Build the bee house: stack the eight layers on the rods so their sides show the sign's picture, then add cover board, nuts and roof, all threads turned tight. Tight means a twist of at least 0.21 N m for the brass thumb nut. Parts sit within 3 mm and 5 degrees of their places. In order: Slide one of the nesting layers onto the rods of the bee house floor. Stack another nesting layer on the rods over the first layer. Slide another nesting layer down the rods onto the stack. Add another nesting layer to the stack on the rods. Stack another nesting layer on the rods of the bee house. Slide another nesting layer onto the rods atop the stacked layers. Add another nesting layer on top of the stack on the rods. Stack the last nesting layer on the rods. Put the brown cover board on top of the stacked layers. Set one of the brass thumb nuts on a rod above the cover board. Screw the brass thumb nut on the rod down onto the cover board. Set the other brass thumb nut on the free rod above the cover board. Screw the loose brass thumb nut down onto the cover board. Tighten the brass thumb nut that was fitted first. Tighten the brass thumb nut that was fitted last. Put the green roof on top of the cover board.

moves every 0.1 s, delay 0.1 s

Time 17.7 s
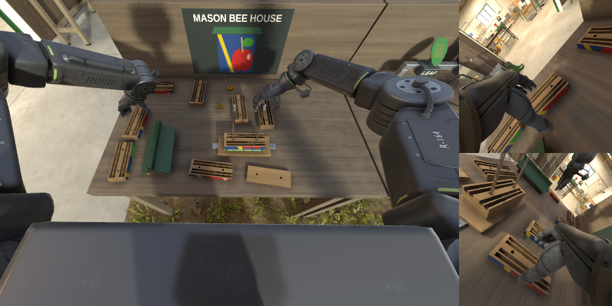C562 R537626370500600500400500498073t513497605i518582605m503582605r490583602l476583589e584559307 L414622361501600499598499481074t513504605i517418605m504418605r489418602l477418589e407534303

Le496518500
L492503501
hold
hold
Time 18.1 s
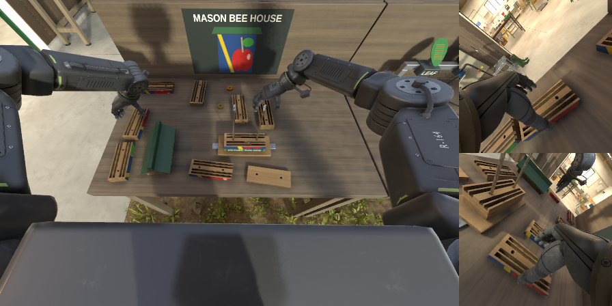C562 R537626370500600500400500498073t513497605i518582605m503582605r490583602l476583589e584559307 L404626364501600500600499494074t513504605i517418605m504418605r489418602l477418589e406539303

L500499499
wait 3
R502500498 L502499499
hold
R502500499
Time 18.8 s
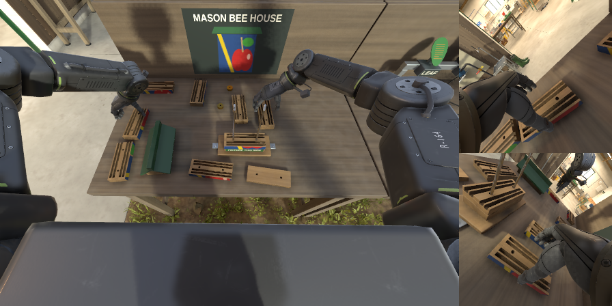C562 R538626370500600500400500498073t513497605i518582605m503582605r490583602l476583589e584559307 L404626364501600500600499494074t513504605i517418605m504418605r489418602l477418589e405540303

hold
R501499499 L501499499
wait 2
L500503498
L500509498
